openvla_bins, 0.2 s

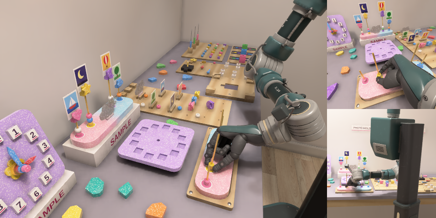R 122 134 544, -55 83 6, -62 -46 64, 2, tips 15 34 125, 16 59 126, 6 44 67, -10 41 60, -21 41 54. Base. Camera 1255, 1 -85 -52

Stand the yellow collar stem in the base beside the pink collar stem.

128 128 128 128 128 128 5 128 124 129 128 131 129 128 128 128 128 128 128 128 128 128 128 128 128
